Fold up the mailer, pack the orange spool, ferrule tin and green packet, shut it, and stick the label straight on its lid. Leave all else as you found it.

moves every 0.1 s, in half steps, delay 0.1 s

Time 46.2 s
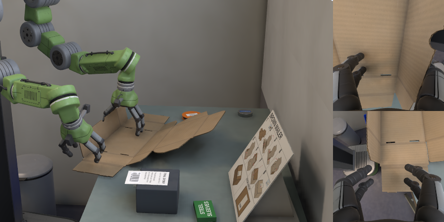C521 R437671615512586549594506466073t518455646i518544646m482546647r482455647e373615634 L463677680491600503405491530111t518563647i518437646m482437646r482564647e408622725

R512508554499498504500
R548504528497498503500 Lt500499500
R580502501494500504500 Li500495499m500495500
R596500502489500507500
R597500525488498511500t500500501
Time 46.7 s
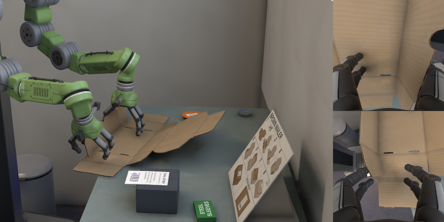C521 R446672622509588546594508467075t518454646i518544646m482545647r482455647e374615636 L463677680492600503405491530114t518563647i518433646m482437647r482563647e408622725

R578502557489498513500 Li500502500m500493499r500500501
R555502577491500516500t500502501 Li500504501r500500501
R528502576491500514500t500503500
R510502566494500513500 Lm500491498r500499500
R491502558499500510500 Lt500500501r500498500
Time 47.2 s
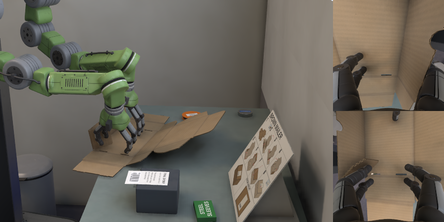C521 R460672637497592538593517468073t518456647i518544646m482545647r482455647e389612636 L463677680492600503405491530112t518563646i518435646m482438647r482565647e408622725

R479502546 Lm500491498
R482494496501500496500 Lr500498500
R494486441500500487500t500499500 Li500501500m500490498
R503480413500498481500 Lt500498500
R506482411499494477500t501498500
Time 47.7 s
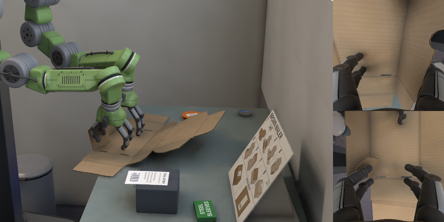C521 R457670637499593538594514468072t518456647i518544646m482545647r482455647e386611638 L463677680492600503405491530114t518565647i518435646m482437647r482563646e408622725

R512484432501480471500t500499500 Lt500498500
R515486454502464467500 Lm500490498
R518486470502454461500 Lt500498501
R520486477503448459500
R521488480501446458500 Li500502501m500489498
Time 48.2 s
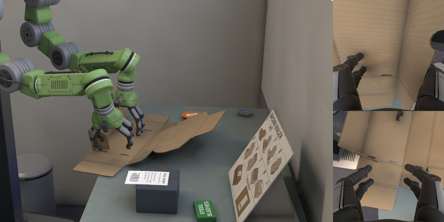C521 R461666623515589542599486494073t518455647i518544646m482545647r482455647e384614633 L463677680492600503405491530113t518564647i518436646m482437647r482564646e407622725

R524488478502446456500 Lr500500501
R530490478498448455500
R537492476493452451500 Lm500504501
R545496473488458448500 Lm500508502r500498501
R549498472485462444500 Lt500498500i500500501m500508501
